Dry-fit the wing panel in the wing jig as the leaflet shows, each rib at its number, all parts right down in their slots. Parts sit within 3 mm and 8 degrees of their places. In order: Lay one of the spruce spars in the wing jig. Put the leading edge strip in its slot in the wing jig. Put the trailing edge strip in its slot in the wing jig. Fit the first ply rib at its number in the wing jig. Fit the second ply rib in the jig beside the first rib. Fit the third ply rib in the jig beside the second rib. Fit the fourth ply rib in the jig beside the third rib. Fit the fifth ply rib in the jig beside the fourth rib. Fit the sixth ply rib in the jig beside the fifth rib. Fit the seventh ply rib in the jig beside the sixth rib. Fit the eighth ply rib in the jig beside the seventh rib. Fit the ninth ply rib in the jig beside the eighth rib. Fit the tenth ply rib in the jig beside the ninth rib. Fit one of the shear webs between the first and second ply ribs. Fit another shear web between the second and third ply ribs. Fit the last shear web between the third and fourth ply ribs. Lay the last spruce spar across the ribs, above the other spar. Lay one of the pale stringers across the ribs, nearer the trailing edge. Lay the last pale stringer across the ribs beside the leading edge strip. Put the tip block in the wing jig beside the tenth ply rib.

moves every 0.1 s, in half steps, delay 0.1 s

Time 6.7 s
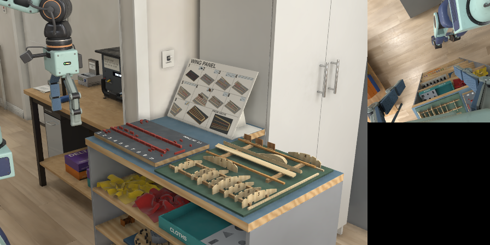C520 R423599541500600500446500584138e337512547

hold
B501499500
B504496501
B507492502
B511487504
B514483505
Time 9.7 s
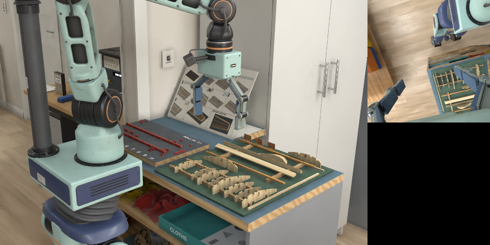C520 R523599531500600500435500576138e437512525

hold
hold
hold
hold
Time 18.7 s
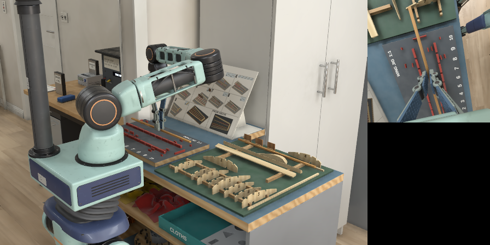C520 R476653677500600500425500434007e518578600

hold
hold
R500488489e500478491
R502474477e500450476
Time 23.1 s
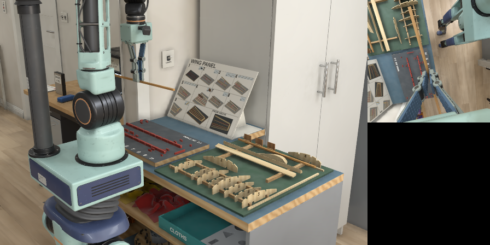C520 R459601652500600500429500429007e438508571

R508572536500504500500e476516562
R511576534e481518562
R514576528503504499500
R517568521503506499500
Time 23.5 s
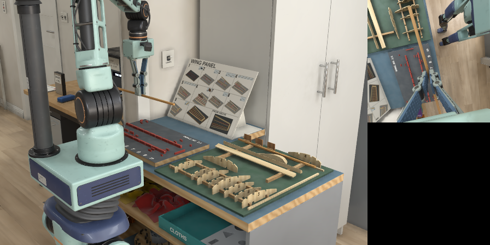C520 R461616659500600499428499431007e433512586

R518560515
R517552510502504501500
R515542507
R511532505501502498500
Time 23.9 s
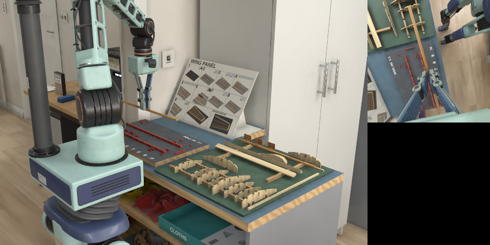C520 R465629662500600500425499434007e432516595

R507520503501502498500
hold
hold
hold
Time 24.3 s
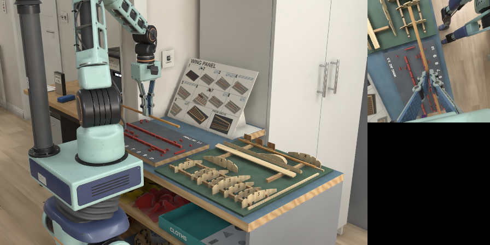C520 R466633663500600500425500434007e432517596

R500500500
hold
R498504505
R494512517
R491526535
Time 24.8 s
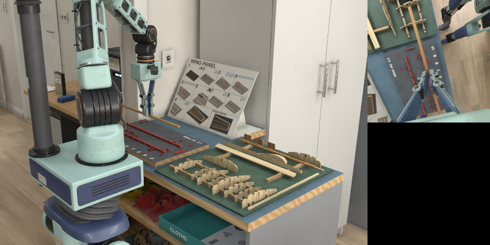C520 R466633664500600500425500434007e431518598

R482542554
R477552571
R476558577e484554570
R478560573e486558566
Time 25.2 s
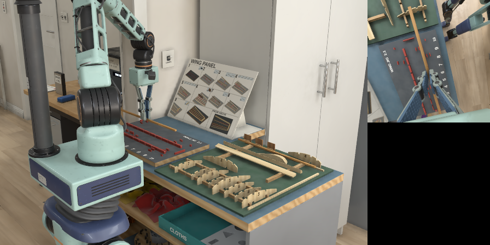C520 R462643677500600499425500434007e428528613

R478562569e491558559
R482564554e497552551
R489566530e500542539
R496554514e502530525
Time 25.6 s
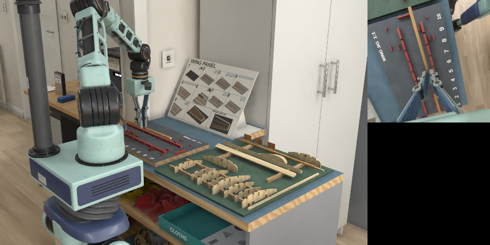C520 R457657690500600499425499434007e427540624

R501536503e502518514
R500518500e502508505
R498506499e499502502
hold
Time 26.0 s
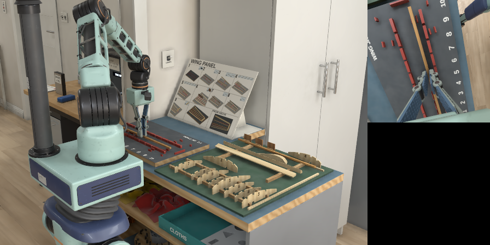C520 R457664691500600500425500434007e427543626

hold
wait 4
R497504501
R496510500501500503500
R496512500
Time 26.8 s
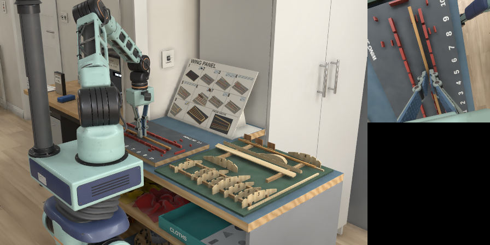C520 R457665691500600500425500434007e427543627

R500512500
R500510500
R500510500
hold
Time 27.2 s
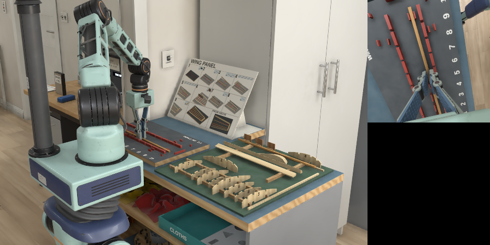C520 R456667691499600500425500434007e428544628

R499504502
hold
hold
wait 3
R501502503500500500514
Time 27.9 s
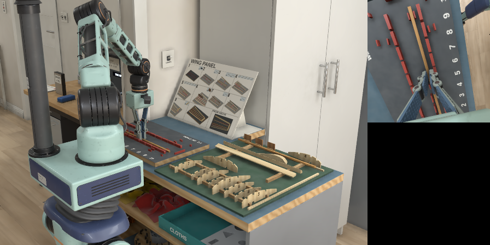C520 R456667691499600500425500434007e428544628

R501502503500500500505
hold
R500500500
hold
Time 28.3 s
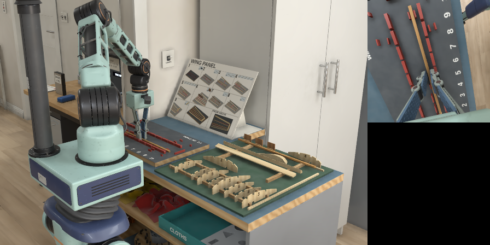C520 R457667691499600500425500434012e428544628

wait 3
R500488500
R500474500
R500454500
R508438497
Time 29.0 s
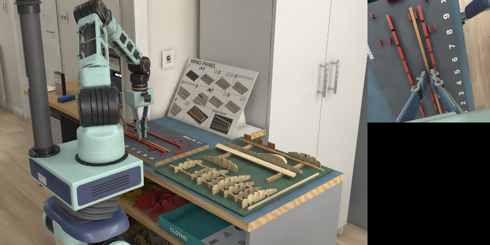C520 R457663691499600500425500434012e428541626

R538442484e511470476
R570460470500500500511
R589478463
R597490460
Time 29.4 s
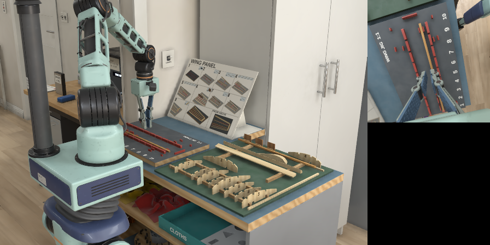C520 R467652687500600501425500434017e434535621

R596498458
R595500460e544498500
R595500460e541502501
R593500459
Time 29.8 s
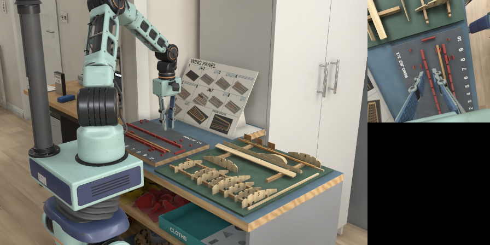C520 R489652678499600501425500434023e444534621

R596500458
R595500460
R597500460
R597500460e550512501
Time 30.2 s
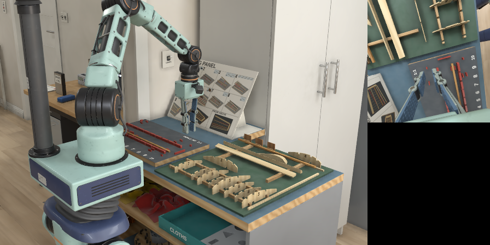C520 R513652668499600501425500434023e457535620

R598500459e550516501
R592502461e554516498
R595500460e557518495
R595500460e558522493
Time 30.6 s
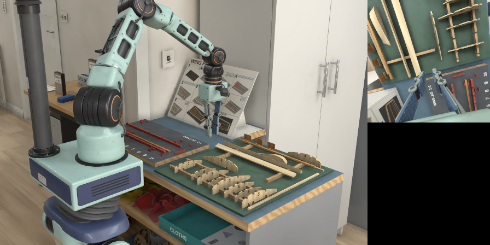C520 R531652660499600500425500434023e469539619

R598500459e561526492
R595502460
R595504460
R590510462
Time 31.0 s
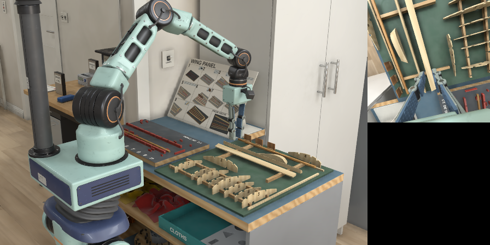C520 R556652650499600500425500434023e484545617

R581518466
R562526475
R535528485
R511524494
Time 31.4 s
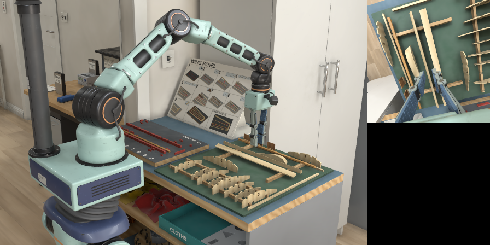C520 R569656644499600500425499434023e494553615

R500512500
hold
hold
hold
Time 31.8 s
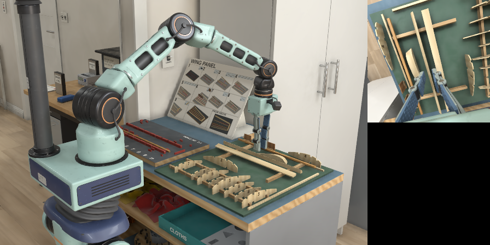C520 R569659644500600501425500434023e495554615

hold
R502512501e499510508
R501524503
R499532502
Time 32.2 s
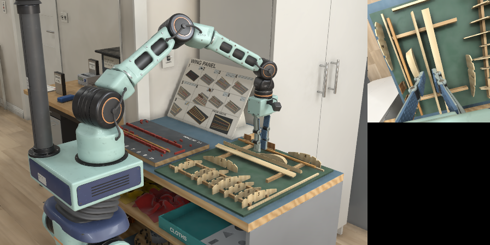C520 R569661645500600500425500434023e495556616

R500532500
R500526500
R502516501
R500508500
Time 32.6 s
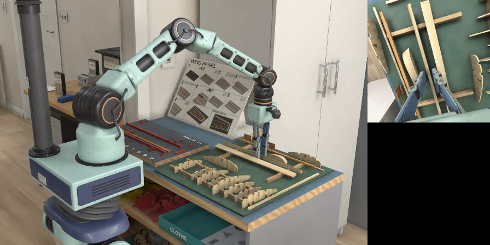C520 R570667645500600500425500434023e496558617

hold
hold
R500498500500500500477
hold
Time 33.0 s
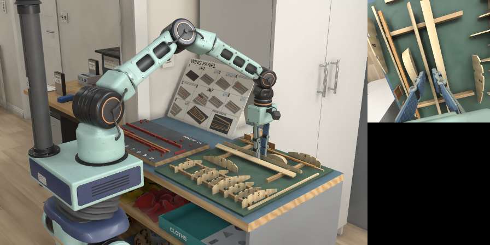C520 R570667645500600500425500434018e496558617

R500500500
hold
hold
hold
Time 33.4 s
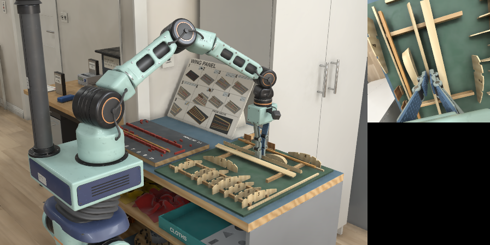C520 R570667645500600500425500434008e496558617

R500498500
R500490500
R500480500
R500466500
R500460500
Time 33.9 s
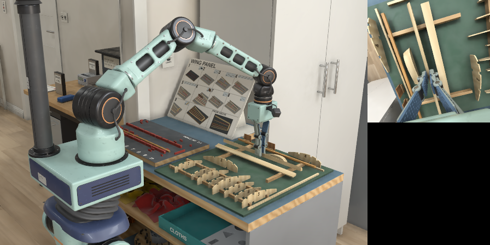C520 R570663645500600501425500434008e495556616

R500466500
R500478500
hold
hold
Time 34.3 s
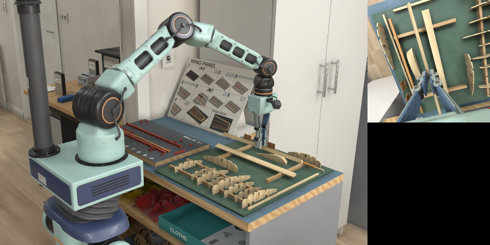C520 R569658645500600500425500434008e494553615

hold
R500500500
R497498501
R492488503500506500500
R479478508500516500500
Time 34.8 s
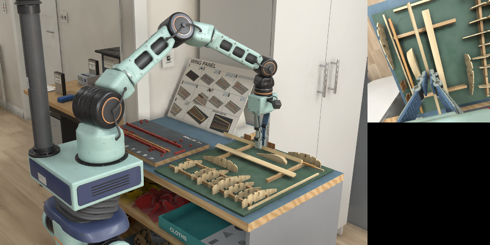C520 R569657645500600501424500436008e494553615

R449476516500530500500e451470515
R420480526500544500500e430462523
R407486530498554499500e421464524
R403494531497560501500e419470523
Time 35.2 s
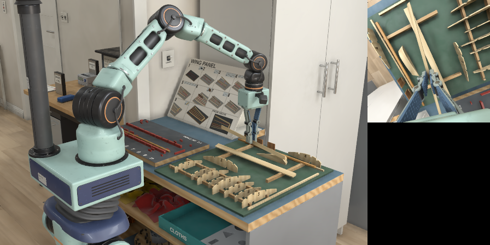C520 R553652650501600501407501463008e480545619

R405498530499564502500e425478521
R408500529499566502500e426484519
R413500527499566502500e429488516
R415500528499566502500e430492514
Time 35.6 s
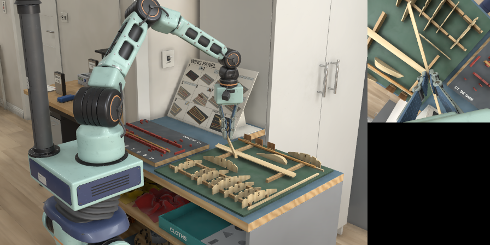C520 R535652655500600501400500505008e463540623

R417500528499566502500e431494513
R418500527499568502500e430496510
R423500525500566500500e430500508
R420500526500566500500e430502505
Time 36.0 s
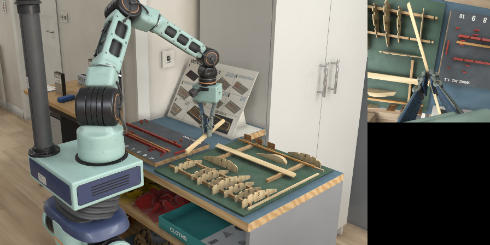C520 R515652662500600501419500559008e447539625

R422500526499566502500e432504504
R423502525499568502500e432508504
R423502525500566500500e432508500
R419500525500566500500e431510497
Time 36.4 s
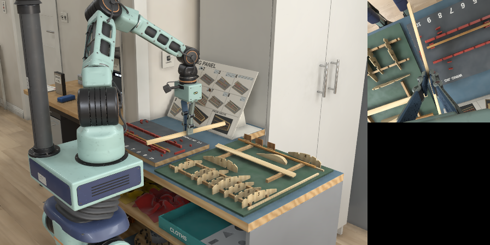C520 R499652667500600501453499588008e431541626

R418498527501566503500e432514496
R418500527501566503500
R415502528500566500500
R410500529500566500500
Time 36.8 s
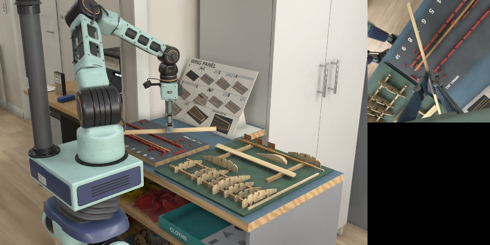C520 R481652672500600501502499600008e416544624

R407500530500566500500
R405502531499564502500e430528486
R402510532499560502500e431534487
R407520530500554500500e440534488
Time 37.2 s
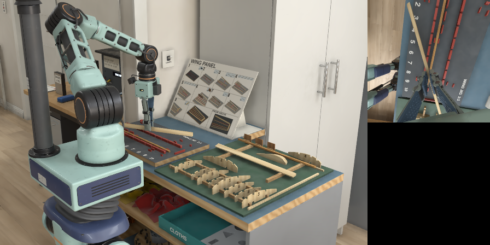C520 R460653679500600500549500587008e401550621

R435534521502540501500e460532497
R462548511501526503500
R484544506501512503500
R497530501
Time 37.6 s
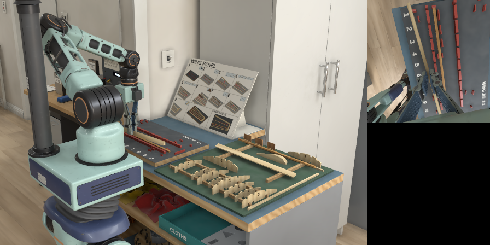C520 R447662683499600500570500571008e395557622

hold
hold
R500500500
hold
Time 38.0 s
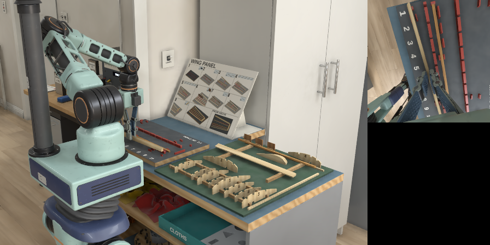C520 R447664683499600501570500571008e395557622

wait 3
R502508501501502498500
R502514501
R500514500
R500512500
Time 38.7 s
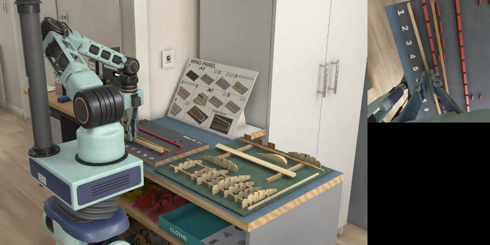C520 R447666683500600501571499570008e395559623

R500510500
R499508502
hold
R499502502
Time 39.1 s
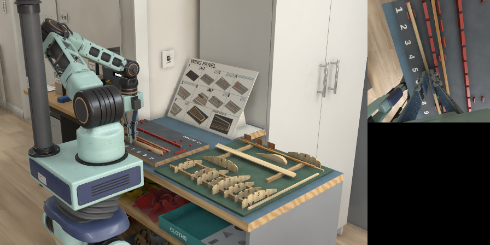C520 R447667683500600501571499570008e395559623

hold
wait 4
R499500502499500502514
R499500502499500502507
hold
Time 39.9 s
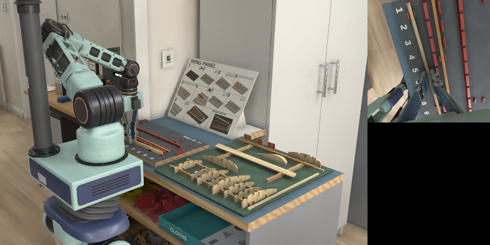C520 R447667683499600500571500570018e395559624

hold
hold
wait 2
R500488500
R500474500
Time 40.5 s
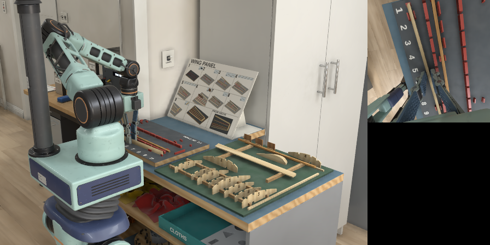C520 R447667683499600500571500570015e395559623

R500454500e496482485
R508438497e497474481
R538444484e516468490
R573460469500502500525e533472504
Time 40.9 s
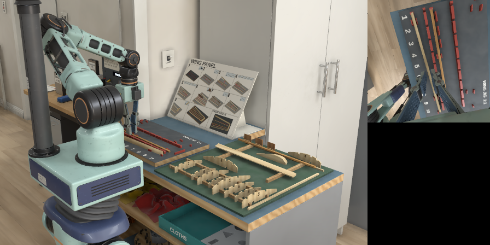C520 R451655682500600501571500571015e396553620

R593478463e543478513
R596492462e548486520
R597498460e553492524
R596500462498502499500
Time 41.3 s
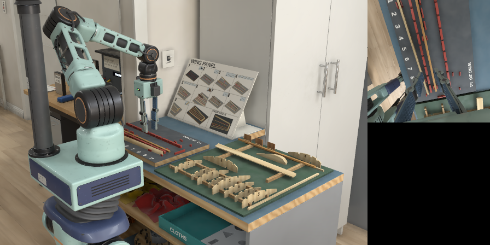C520 R472652674499600501572500570040e407549624

R596500462
R597500460
R596500462500502500500e561502521
R596500462e563508522
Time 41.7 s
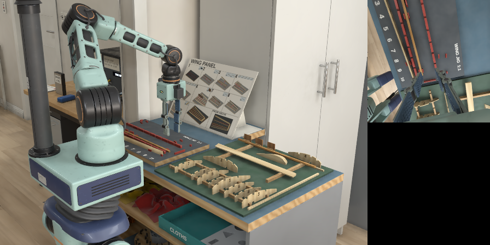C520 R496652664499600501573500569040e421549629

R596500462501502498500e566506519
R597500460e570506516
R599500461499502497500
R596500462
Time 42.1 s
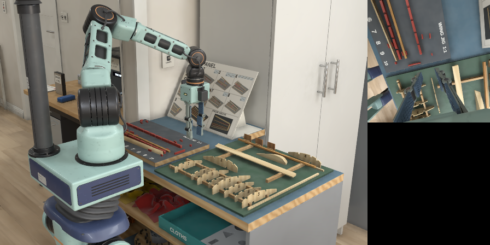C520 R515652657500600501573500568040e437550633

R599500461500502500500
R597500460500502500500e581518506
R596500462501502498500e576522501
R596502462e579520496
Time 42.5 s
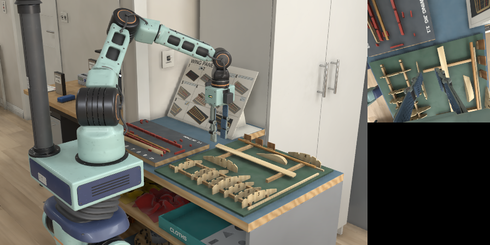C520 R537652648500600501574500567040e456554634

R594504461e580522492
R593508463501502498500
R580518468
R564526474
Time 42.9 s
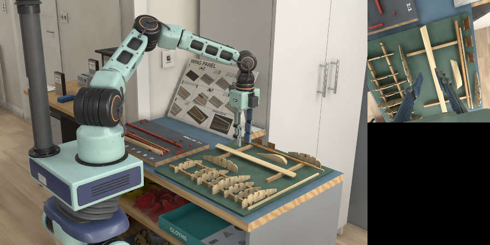C520 R559655639500600501575500566040e474560632

R536526488
R512524497
hold
R498504499
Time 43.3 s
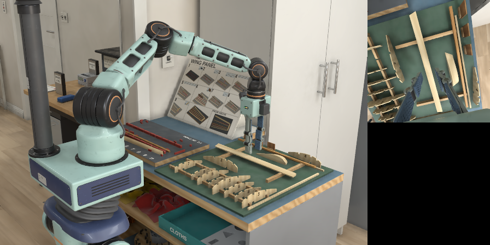C520 R562659639500600501575499566040e479563631

hold
hold
hold
R500512500
R500524500
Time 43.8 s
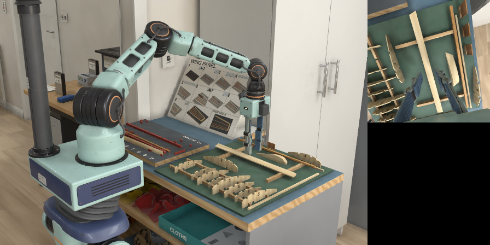C520 R562660639500600501575499566040e478563631

R500532500
R498534499e505524509
R500526500500502500500e501520507
R500516500
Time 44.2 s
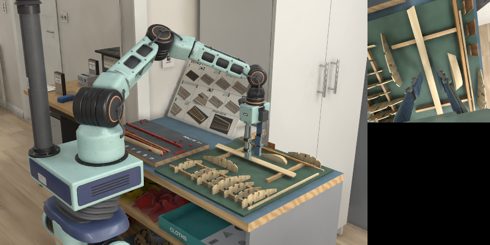C520 R562666638500600501575499566040e479567632

R500506500
hold
R500500500
R500500500500500500477
hold
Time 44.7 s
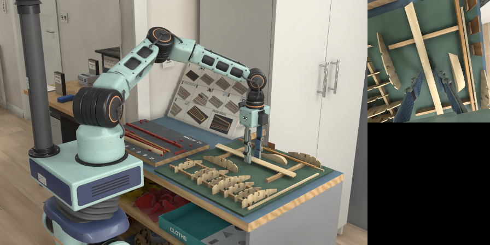C520 R562668638500600501576499566040e479568632

hold
hold
hold
hold
